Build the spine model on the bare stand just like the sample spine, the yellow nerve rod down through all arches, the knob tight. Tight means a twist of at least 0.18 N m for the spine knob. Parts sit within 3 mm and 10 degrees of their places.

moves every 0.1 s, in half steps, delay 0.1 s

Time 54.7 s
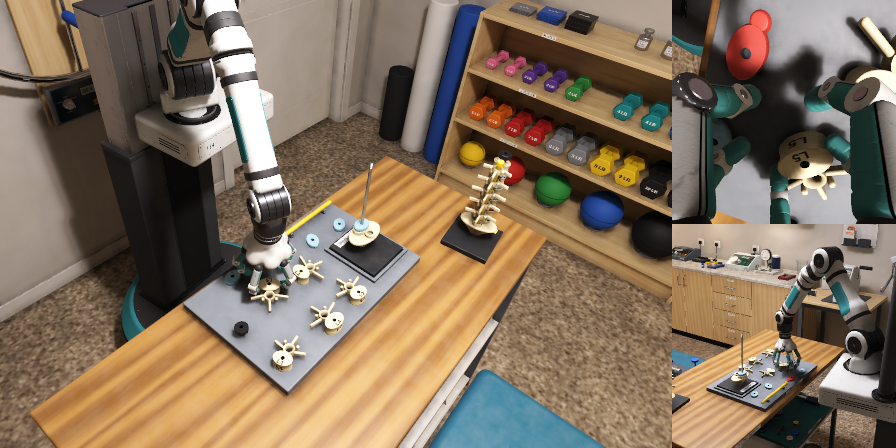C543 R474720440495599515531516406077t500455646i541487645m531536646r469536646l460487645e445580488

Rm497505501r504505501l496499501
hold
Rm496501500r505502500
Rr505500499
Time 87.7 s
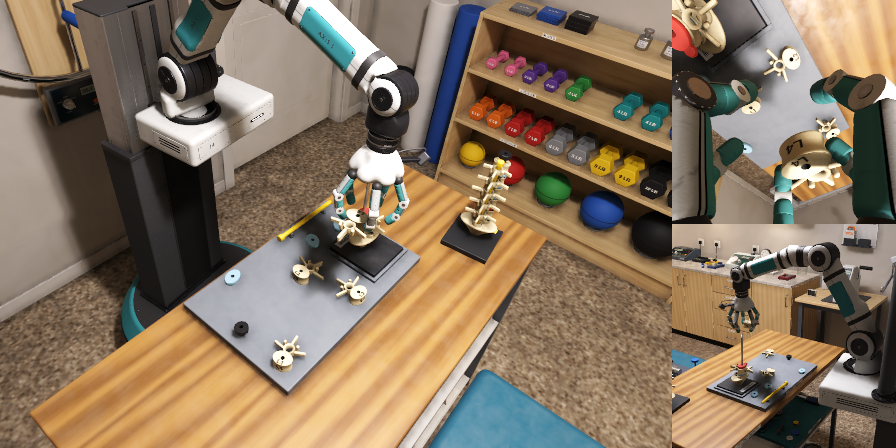C543 R525664439494599490446488417079t500452647i545485647m529538646r471538647l455486647e453572508

R490462570500434502500
R490466570500432500500m491500500
R492470569498432500500r509498499
R492472569498434500500
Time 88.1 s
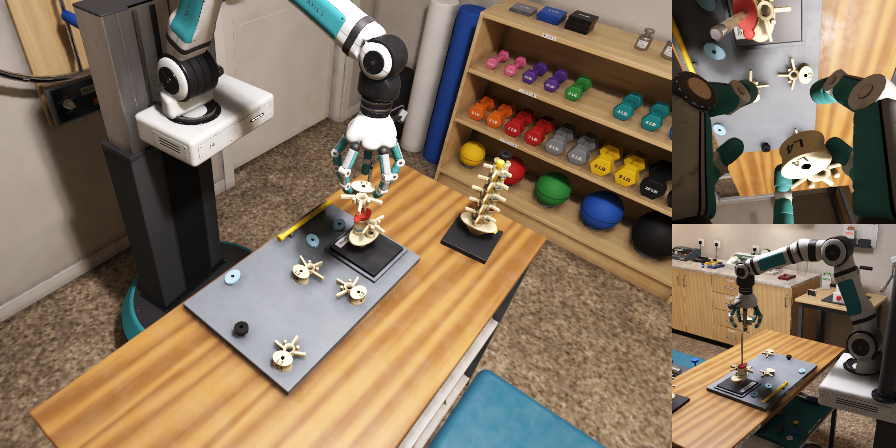C543 R524656454499599487493487401080t500452647i545485647m529538646r471538647l455486647e444565518

R491472567498434500500r510499499
R491472563500432500500
R493472559500432498500m490498498r510499498
R494472555500434498500
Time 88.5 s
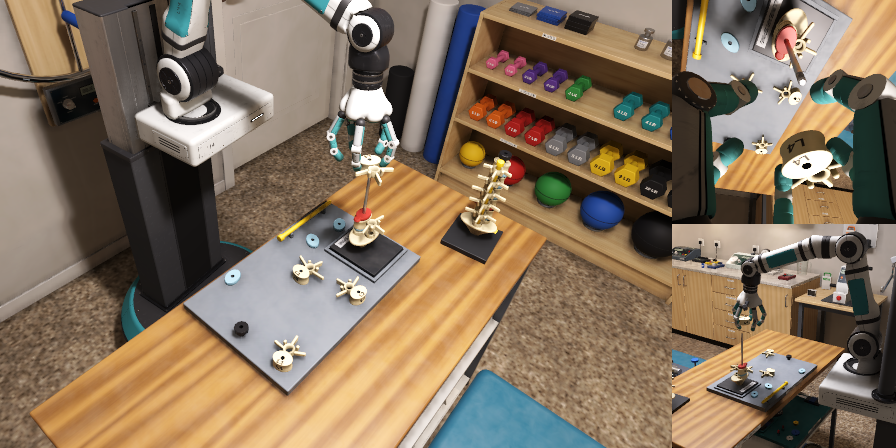C543 R523651468506599486541485410080t500452647i545485647m529539647r472538647l455486647e434561527

R495476547500444498500
R496482535500456500500
R498490518500474500500m489498498
hold
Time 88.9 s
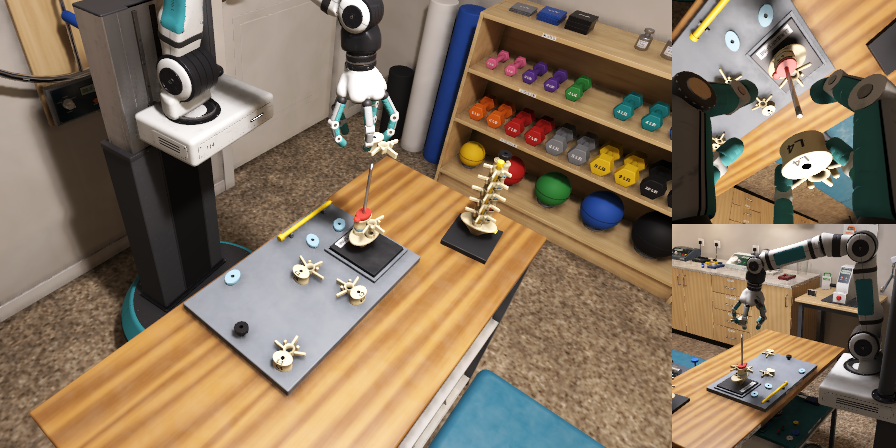C543 R522646479512599489574484435080t500452647i545485647m529539647r472538646l455486647e428560532

hold
R498498498
hold
Rr511499499
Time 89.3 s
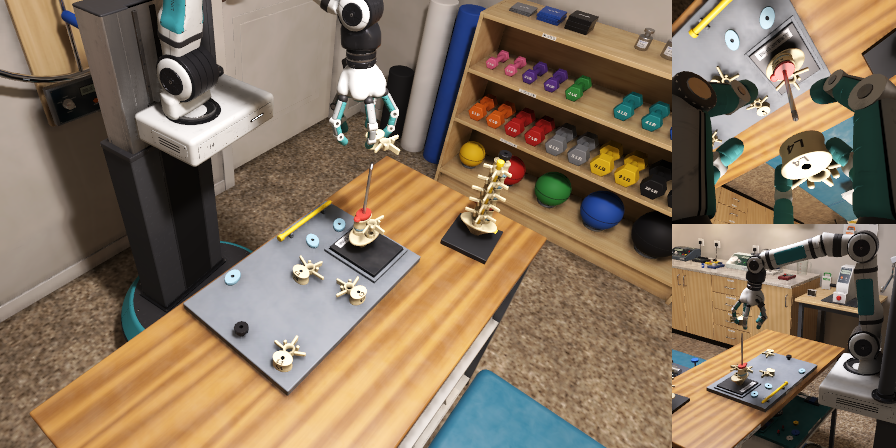C543 R523646479513599490577484438080t500452647i545485647m529539647r471538646l455486647e427560532

R496498496m489498498
hold
Rr511499498
Rm489498498
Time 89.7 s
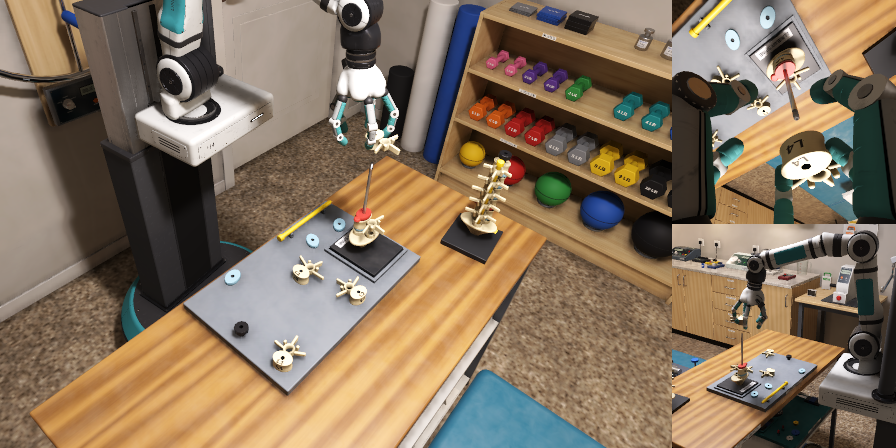C543 R523646479513599490577484438080t500452647i545485647m528538646r471539647l455486647e427560532

hold
Rr512498498
R498508498
R500526496500498500500m488498498
R502540496502498502500
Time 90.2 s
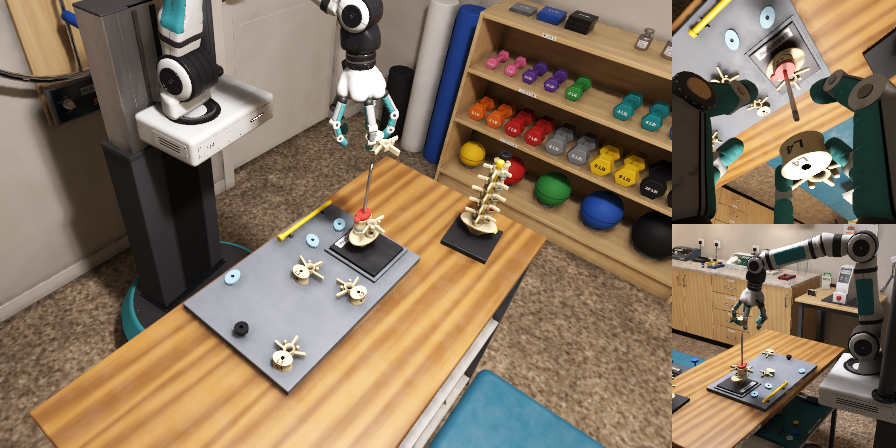C543 R523647479513599490577484438080t500452647i545485647m528538646r471539647l455486647e427560532

R500544496502498502500
R500536496
R498524498
R498514500r513498498
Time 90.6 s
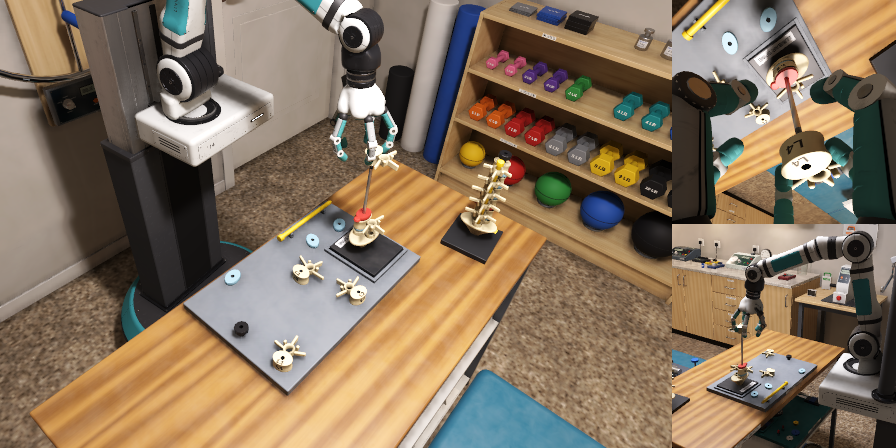C543 R523656478512599491578485439080t500452647i545485647m528538646r471539647l455486647e431560530

R498508500
R498504498m488499499r513497498
hold
hold
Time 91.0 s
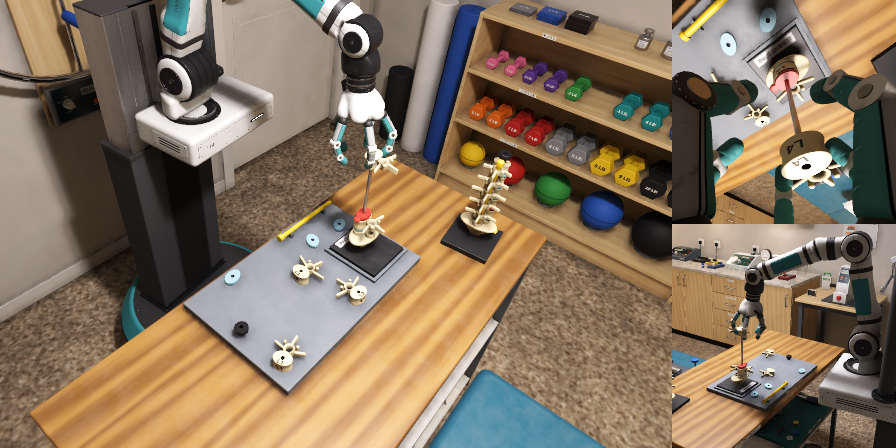C543 R523658478512599491578485439080t500452647i545485647m529539647r472539647l455486647e432561529

Rm487498498
hold
R498500500
R496506500
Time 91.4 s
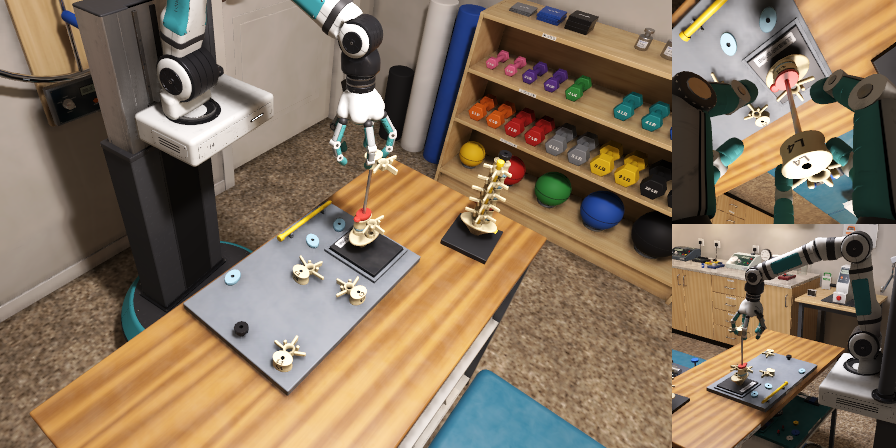C543 R523658478512599491578485439080t500452647i545485647m529539647r472538647l455486647e432561529

R496514500
R496516500m487497498
R496514500m486497497
hold
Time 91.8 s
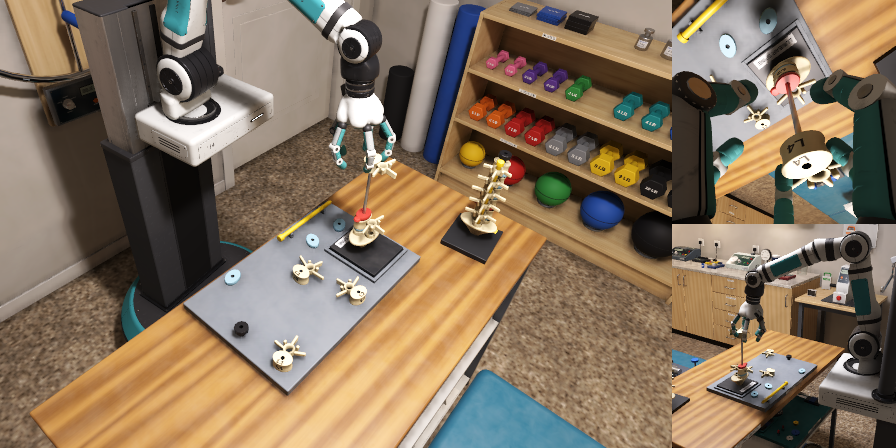C543 R523661478512599491578485439080t500452647i545485647m529539647r472538647l455486647e433561529

R498502498m486497497
R498498498r513498497
hold
hold
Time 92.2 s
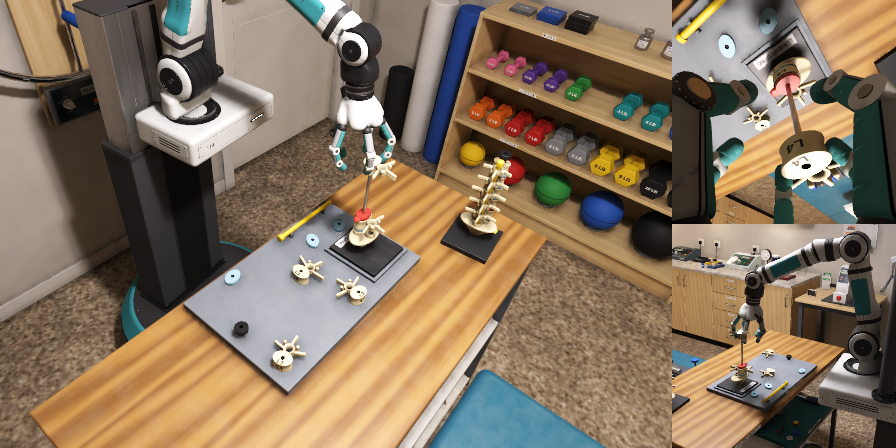C543 R523662478512599491578485439079t500452647i545485647m528538647r472538647l455486647e433561529

R496520500498500496500
R496546500495500492500
R496568500491500489500r514498498
R496578500489498487500
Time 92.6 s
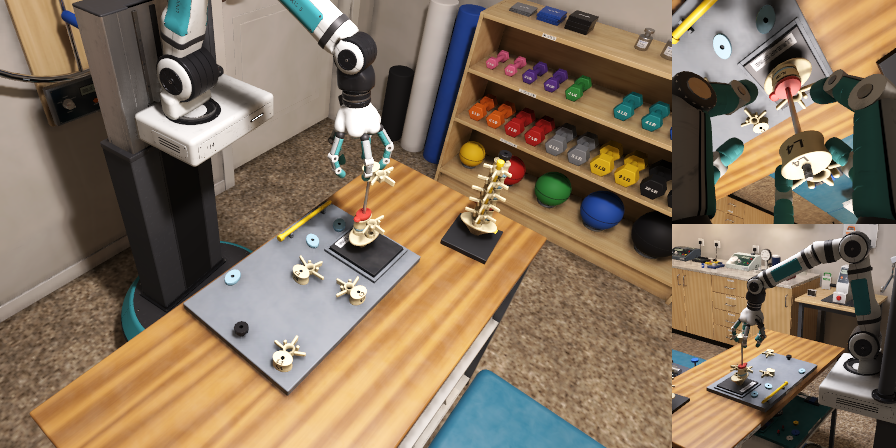C543 R523668478515598489577481439079t500452647i545485647m528538647r472538646l455486647e434561528

R496586500491498489500
R496588500493500491500
R496580500
R496566500
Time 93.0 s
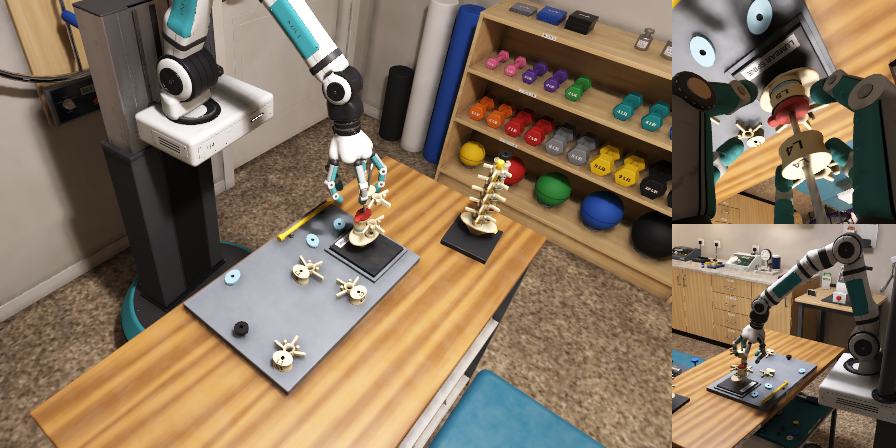C543 R523687478522596483576472441080t500452647i545485647m528538647r472539646l455486647e438562526

R496546500r514497498
R496528500t500498500i502500500m487499498r513498498l498499500
R494512503t500495500i505498500m490502498r511502499l495498500
R492502503t500492500i508497500m492506498r508506499l492497500
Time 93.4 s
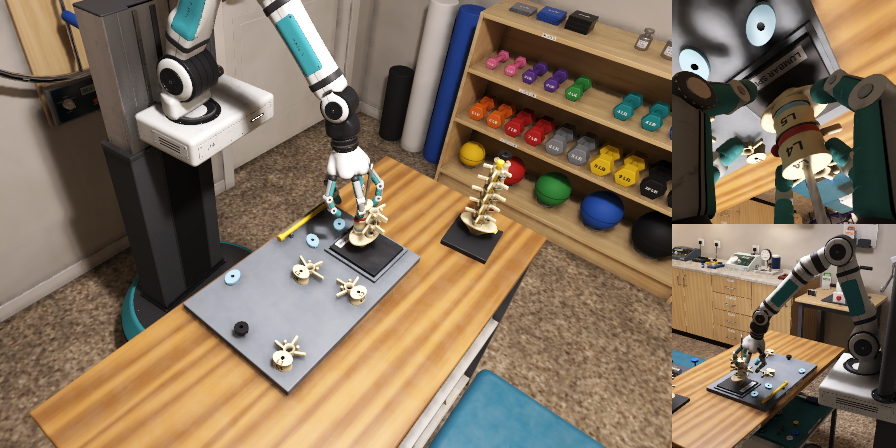C543 R523696478522596482576472441080t500452647i546485647m528539646r472539647l454485647e445565523

R489502505t500490500i510497500m496509499r505509499l490496500
R487504508t500489500i511497500m499512499r501512499l489496500
R487502508t500488500i511496500m503514500r497513500l489496500
R487502508t500488500i512496500m505516500r495516500l488496500
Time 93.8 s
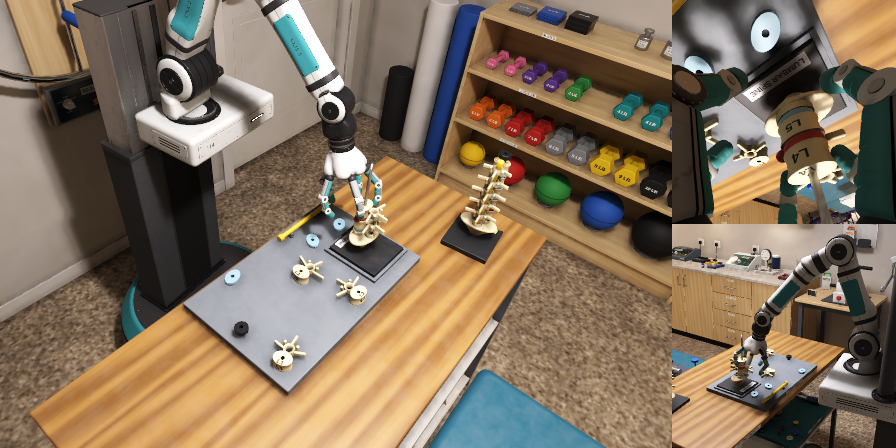C543 R521697480522596482576472441102t500440647i557482647m529550646r471551646l443481647e444564523

R487502508t500490500i510496500m510514500r492515499l490497500
R487502508i507498500m511504501r489504500
R491500505m509497500r491497500
hold
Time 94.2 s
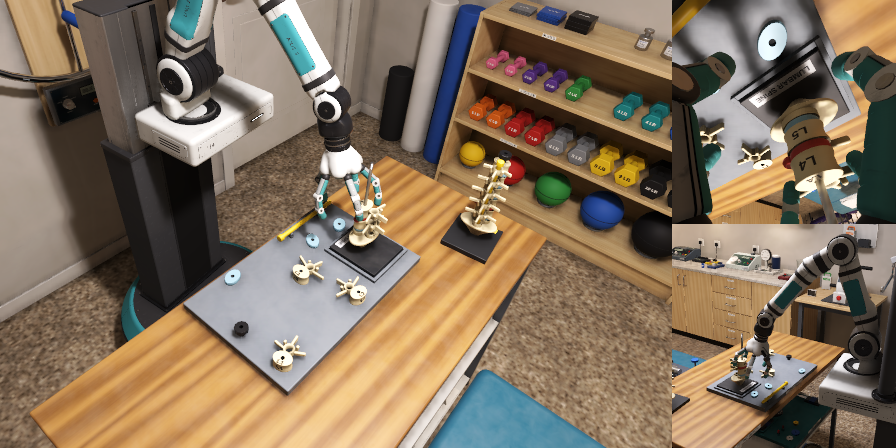C543 R519698481522596482576472441131t500428647i568478647m539563647r462563646l432478647e443564524

hold
Rm501499500r499498500
R494496503
R475486515500498500500
R457476525502492500500
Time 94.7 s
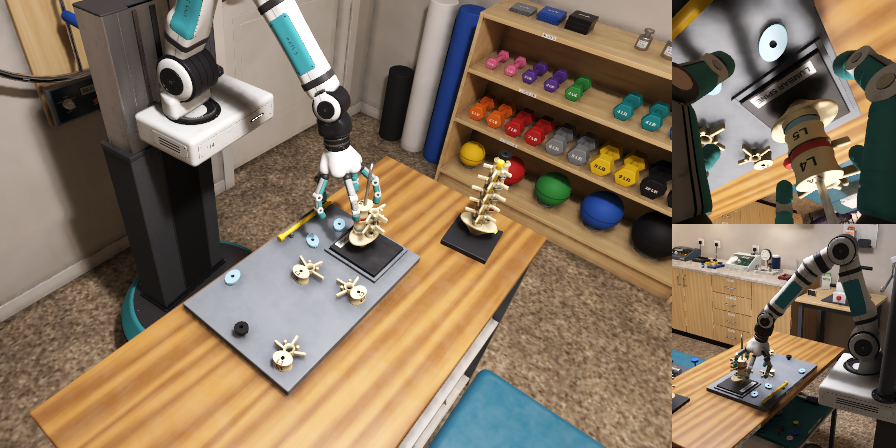C543 R519697482522596482576472441129t500428647i568478647m543559646r457559646l432478647e442564525

R451482510502478502500
R456496483502466504500
R458506468505458506500t500502499i499500499m499498500r501498500
R451508459505454508500t500505499i496501499m496495500r504495500l504501499
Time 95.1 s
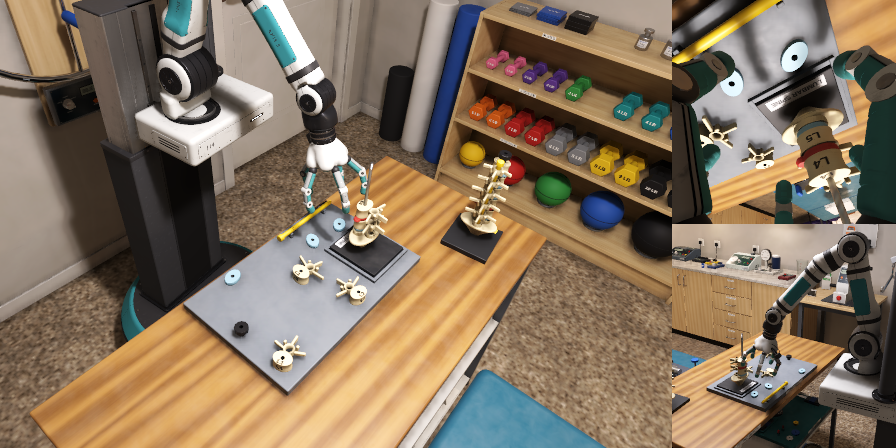C543 R510695483523596487584473452129t500428647i569478647m543559646r457559646l432478647e434561527

R442512452503452508500t500508500i493502500m495493500r505493500l507502499
R433516445501450508500t500510500i491503500m493491500r507491500l510503499
R427518438499446510500t500509500i489504500m493491500r507491500l510504500
R420520432499440510500t500506500i489504500m493490500r507491500l511504500
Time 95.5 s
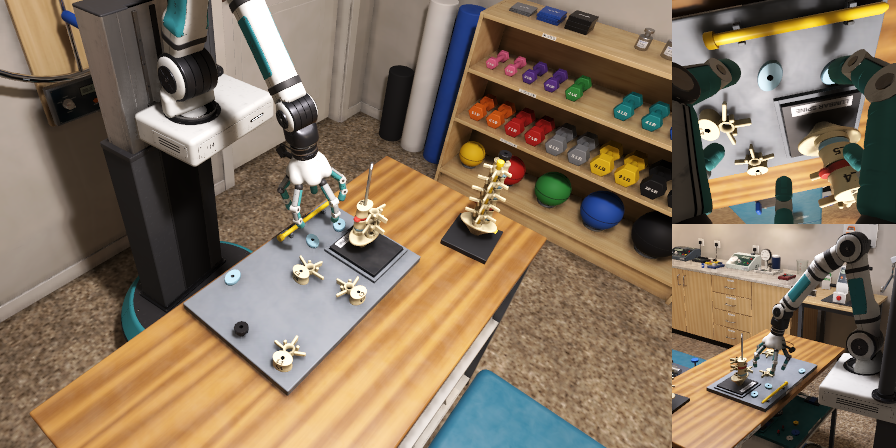C543 R499697474521598497596479483113t500436646i562480646m538552646r462552646l438480646e434562522

R418522429499438510500t500504500i489504500m493490500r507491500l511504500
R417524427497436510500t500505500i489503500m494491500r506491500l511503500
R418526429495434513500t500506500i495501500m497496500r503496500l505501500
R418526429493434513500t500508500i495501500m498497500r502497500l505501500
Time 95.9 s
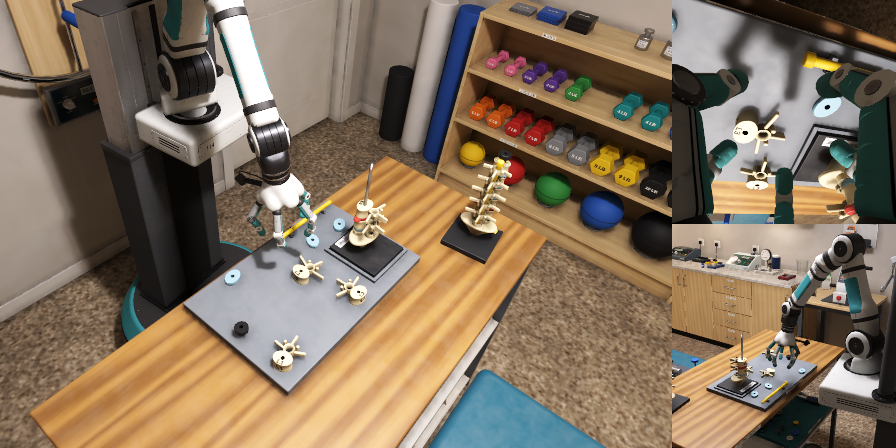C543 R482702459514599505595485527090t500443646i550484646m530541646r470542646l451484646e434564512

R420526430491434511500t500505500
R422526432491434509500t500505500
R422524434491434509500t500501500i498501500m498498500r502498500l502501500
R427524440491438507500t500505500i493503499m495493499r505493499l507503499
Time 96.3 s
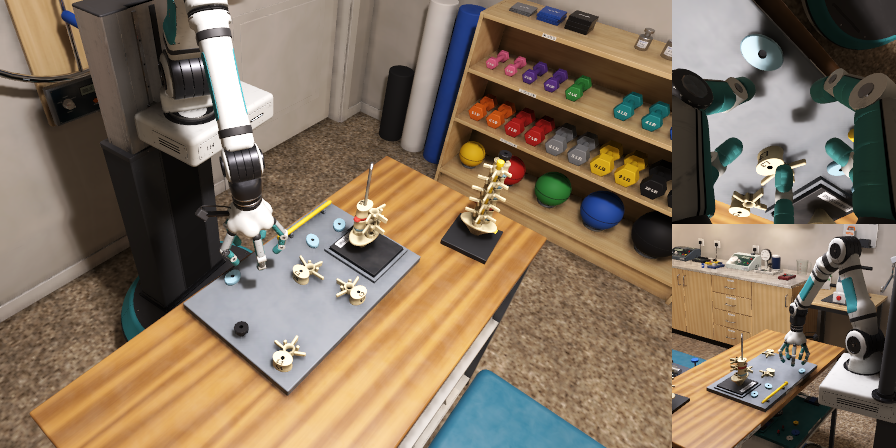C543 R465708445505600505572493569081t500450646i545485646m528539646r472539646l455485646e434568502

R440520452491448505500t500501500i500501500m499500500r500499500l500501500
R458514464492460505500t500501500i501500500m501501500r499501500l498500500
R478506482494478505500l497499501
hold
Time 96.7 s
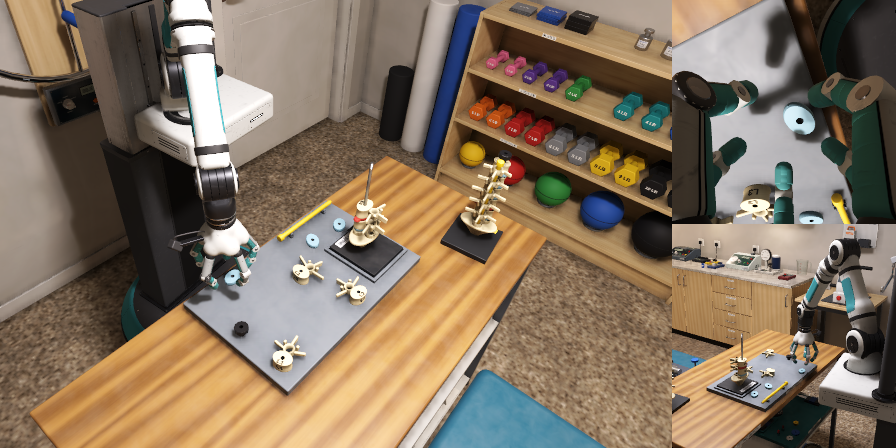C543 R452712434501600501542499591076t500453646i543486646m526536646r473536646l457486646e431571495

R498498502498500500500
hold
hold
hold
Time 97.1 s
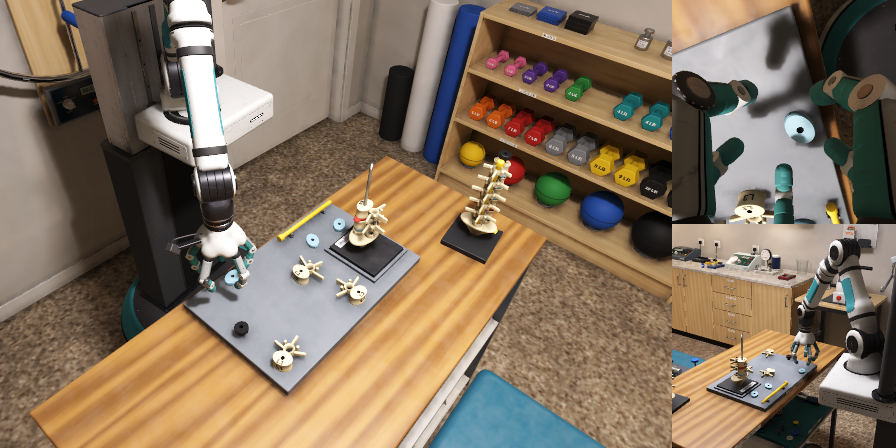C543 R451713433500600499539501592078t500453646i544486646m527538646r472538646l455486647e431571495

hold
R500500502
R502500504
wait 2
R498498500
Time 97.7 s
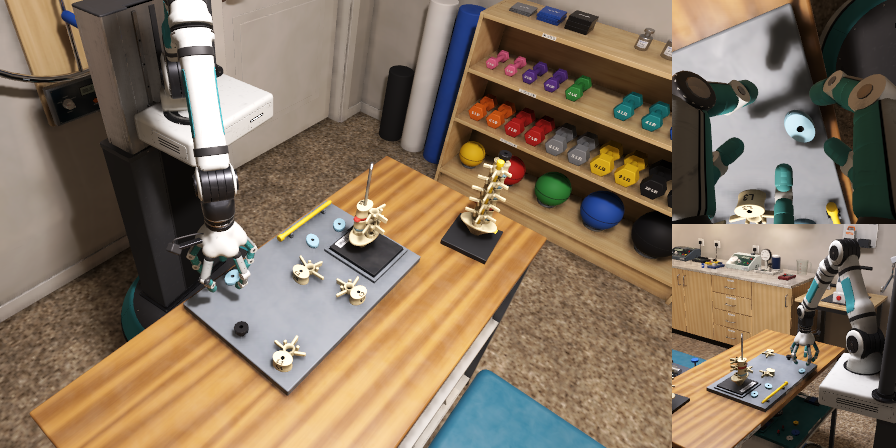C543 R451713434500600499539501592078t500453646i544486646m527538646r472538646l455486647e431571495

hold
R496512500500502500500
R494532501500506500500
R494542501
R496542500500504500500
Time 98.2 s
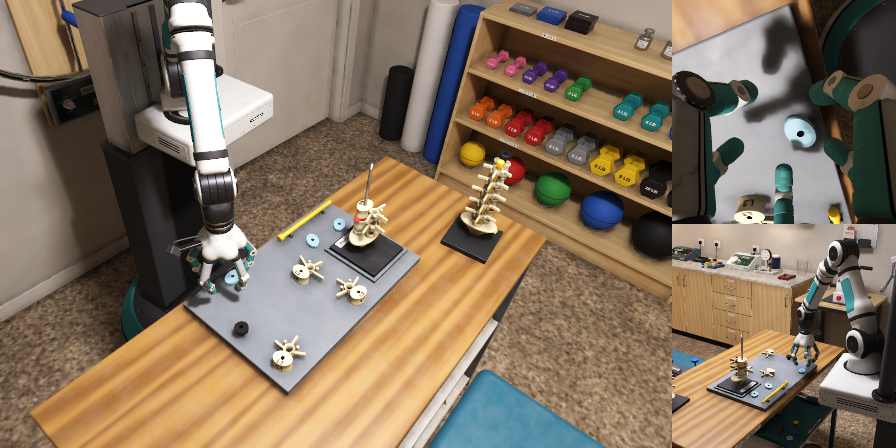C543 R451716434499600499541501591078t500453646i544486646m527538646r472538646l455486647e432572493

R498534502
R498522502l501500500
R500510502t500504500i497501500m498497500r502497500l504501500
Rt500507500i493502500m496494500r504494500l508502500
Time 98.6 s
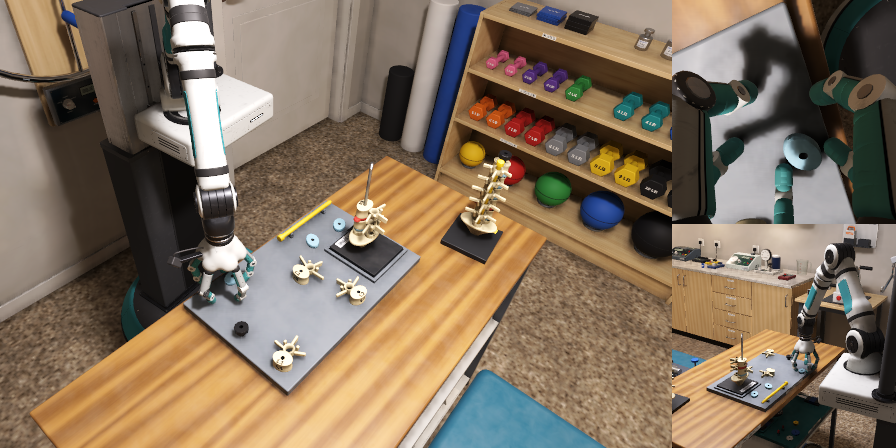C543 R450723434499600500542501591078t500453646i544486646m527538646r472538646l455486647e433576488

R498502502t500510500i490503500m494492500r506492500l505501500
Rt500504500i496501500m497497500r503496500l505502500
Rt500504500i496501500m497497500r503497500l505502500
Rt500503500m500501500r500501500
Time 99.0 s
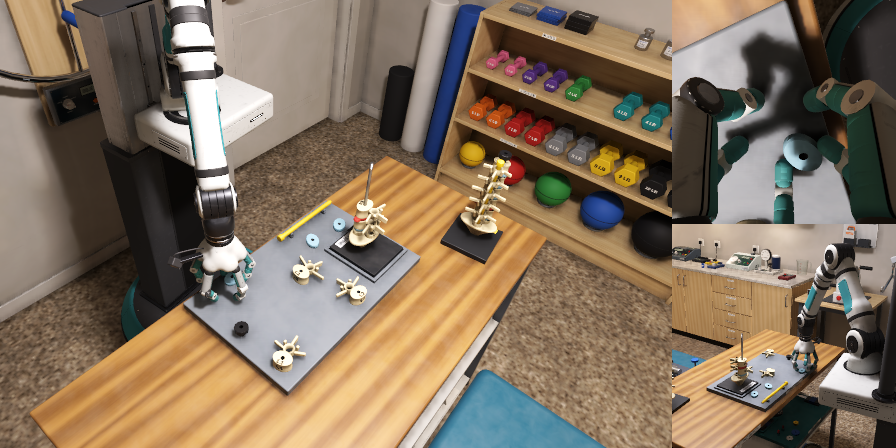C543 R451724434500600499542501591063t500461646i537488646m523532646r476532646l460487647e433576487

Rt500501500m498498500r502498500l502501500
Rt500503499i494502498m496494498r505494498l505502498
Rt500506498i490503497m493490497r508490497l509503497
Rt500507497i490503496m493491496r508490496l510503496
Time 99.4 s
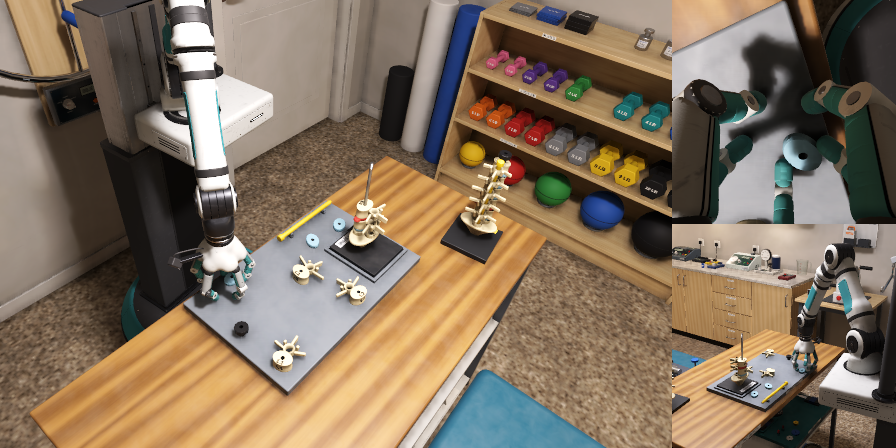C543 R451724434500600499542501591060t500463646i534489646m523531646r477531646l464489646e433576487

Rt500507498i492503497m492492497r508492497l508502497
Rt500496502i507498503m499505502r501504502l495498503
R498490500t500494503r500507503
R498478502m499508503r500508503
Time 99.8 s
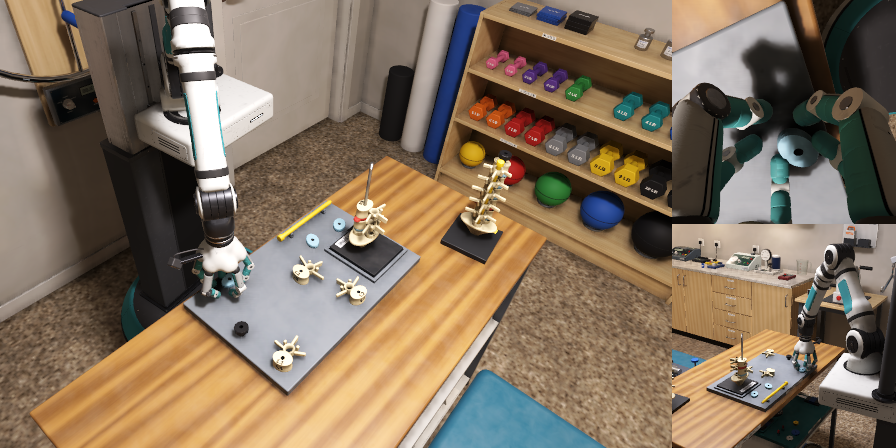C543 R451724434500600500542501591047t500470644i526492643m523523645r478524645l473491643e433576487

R507454505m497506501r502506501l497499501
R519428510500502500500
R540416520500504500500r503501500
R562420531500506500500m497500500
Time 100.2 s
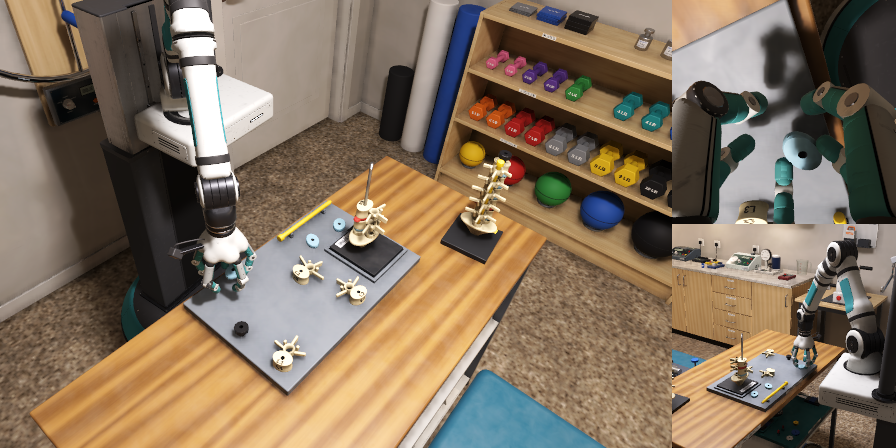C543 R452715434499600499543501590061t500464647i534489647m523532648r477532648l466489647e432572494

R575426538500508500500m497499499r504498499
R579426538502508500500m496498499
R579426538502508500500m496497499r504497499
R579426538502508498500m496497499r505497499
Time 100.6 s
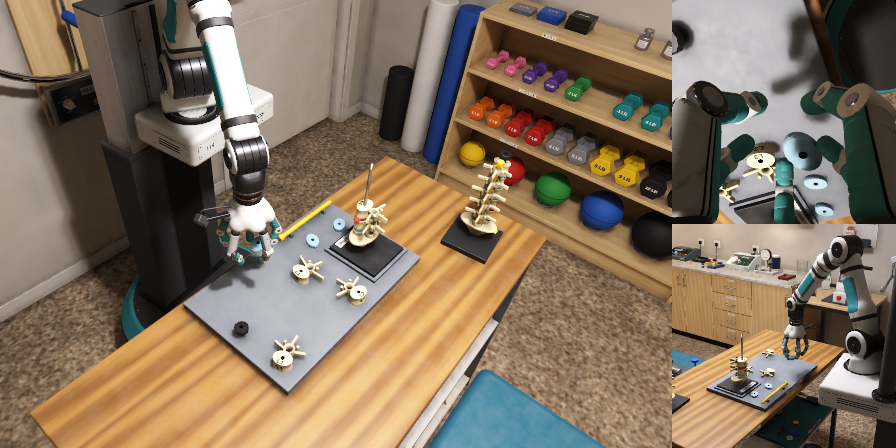C543 R467699441499600499547501588061t500464647i534489647m523532647r477532648l466489647e433566507

R579426538500506498500m496497499r505497498
R576426536500506500500m495497499r505497498
R576426536502508500500
R579428538502508498500
